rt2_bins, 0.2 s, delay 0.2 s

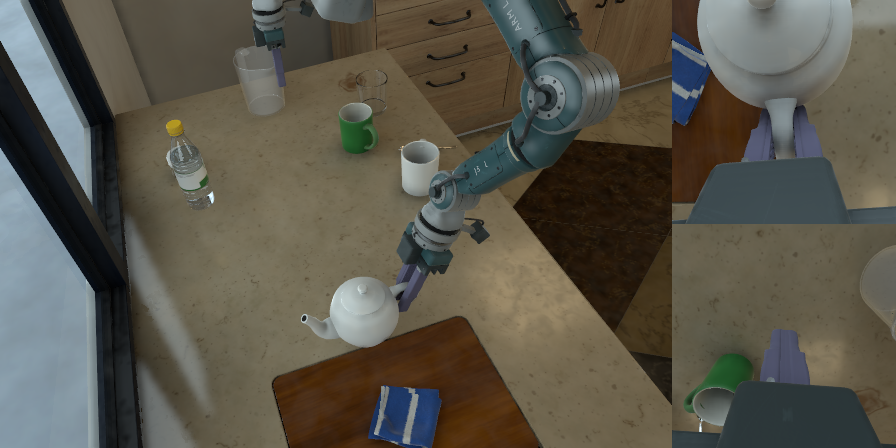R 199 -290 167, 0 0 -100, -8 -100 0, 0. L 162 327 92, 37 2 -93, 5 -100 0, 13. Camera 375 841 862, -16 -67 -72, -95 31 -8

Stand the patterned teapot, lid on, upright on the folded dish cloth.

0 128 128 128 128 128 128 254 126 162 129 128 128 138 255
